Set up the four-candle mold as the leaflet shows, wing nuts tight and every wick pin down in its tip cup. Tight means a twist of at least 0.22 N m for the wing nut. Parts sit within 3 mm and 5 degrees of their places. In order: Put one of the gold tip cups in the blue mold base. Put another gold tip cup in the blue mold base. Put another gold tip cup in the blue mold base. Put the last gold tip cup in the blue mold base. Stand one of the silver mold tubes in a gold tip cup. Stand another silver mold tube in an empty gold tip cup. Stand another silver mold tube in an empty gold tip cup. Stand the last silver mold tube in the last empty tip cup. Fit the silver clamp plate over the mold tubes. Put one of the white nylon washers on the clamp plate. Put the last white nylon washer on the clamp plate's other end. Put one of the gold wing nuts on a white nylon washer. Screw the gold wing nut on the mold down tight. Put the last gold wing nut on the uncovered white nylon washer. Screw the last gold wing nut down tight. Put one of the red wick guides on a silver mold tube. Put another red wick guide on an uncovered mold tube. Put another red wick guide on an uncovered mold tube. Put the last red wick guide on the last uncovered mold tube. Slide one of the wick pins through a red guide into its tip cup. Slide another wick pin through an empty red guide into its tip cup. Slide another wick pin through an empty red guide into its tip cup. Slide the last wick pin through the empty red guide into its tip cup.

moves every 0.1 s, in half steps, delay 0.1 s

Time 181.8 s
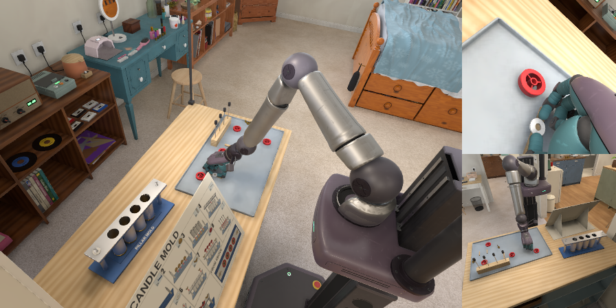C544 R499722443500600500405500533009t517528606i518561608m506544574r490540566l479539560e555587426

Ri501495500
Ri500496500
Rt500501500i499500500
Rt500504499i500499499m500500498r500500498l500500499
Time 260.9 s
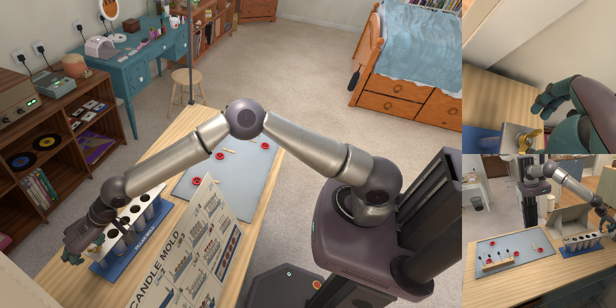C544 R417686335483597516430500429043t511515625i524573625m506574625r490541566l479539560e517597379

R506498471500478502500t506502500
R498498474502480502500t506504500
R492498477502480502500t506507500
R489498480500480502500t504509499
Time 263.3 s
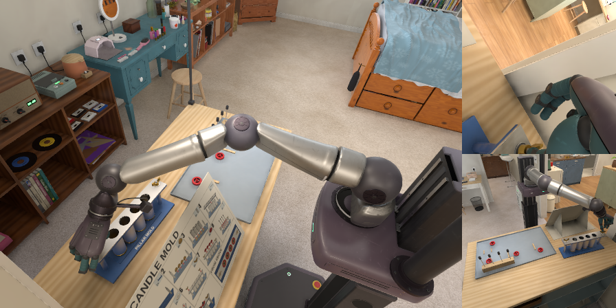C544 R421686332468595501496500400040t506518624i524573625m506574625r490541566l479539560e517615389

R509504480500480500500t516496501
R503504481500478500500t517499501
R496506485498478500500t517503500
R492508489498480500500t515507500
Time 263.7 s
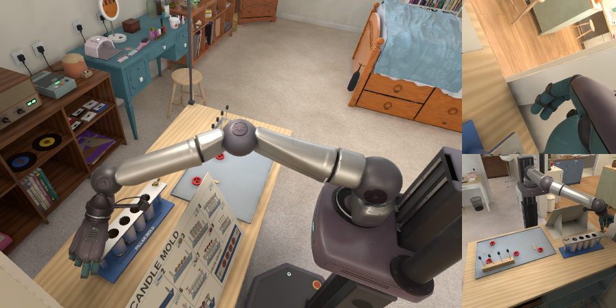C544 R421685329467594498508501400050t513508625i524573625m506574625r490541566l479539560e515617386

R489510494498480500500t512511500
R489512496498480500500t508515500
Rt505517499
R497514496t502519499
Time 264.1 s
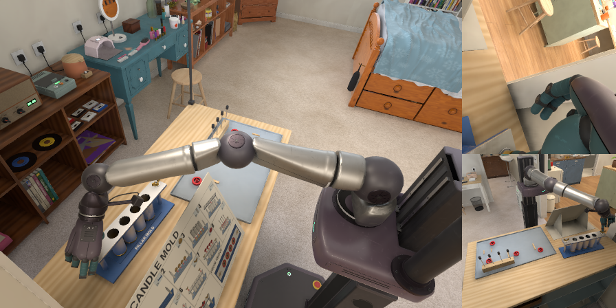C544 R419684329466594495519501402050t525508625i524573625m506574625r490541566l479539560e513621377

Rt500520498
Rt498521498
Rt496521498
Rt495522498
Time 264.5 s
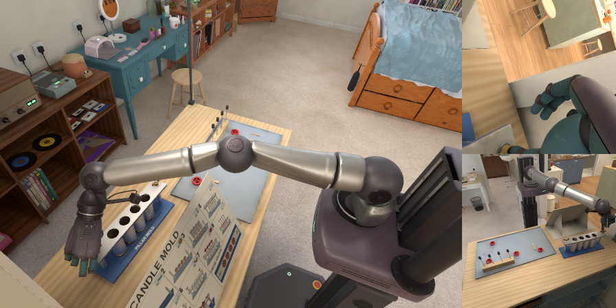C544 R419684330466594495521502402046t526512624i524573625m506574625r490541566l479539560e512622374

Rt494523497
Rt493524497
Rt491525496
R504514487t490526496
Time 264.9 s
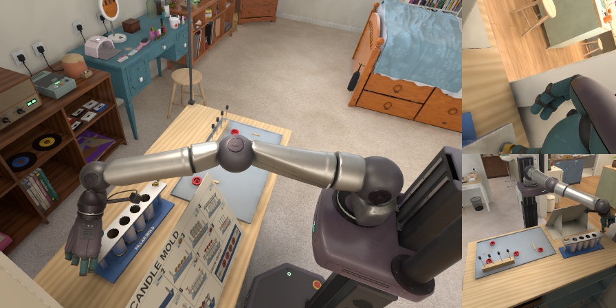C544 R419685330466594495521502402042t521516625i524573625m506574625r490541566l479539560e512622374

R507506493t492523495
R508502497t492523495
R508496499t492522495
R508490501
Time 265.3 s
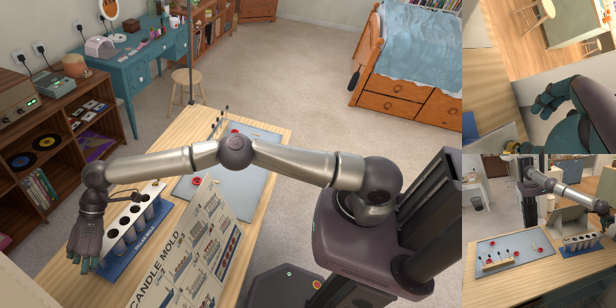C544 R419685332467594494521501402035t516523624i524573625m506574625r490541566l479539560e513621377

R508482499
R508476499t495515496
R508466497498498500500t496512497
R506462501500504500500t500501500
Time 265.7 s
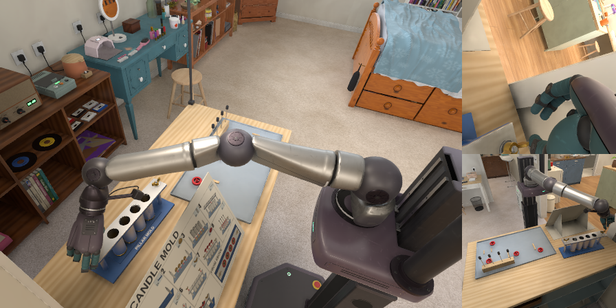C544 R420682331467594493522500402021t510537621i524573625m506574625r490541566l479539560e513620379

R503462506499514496500t504486503
R503470508501524494500t505483503
R501478506500532490500t504486502
R501488506500538490500
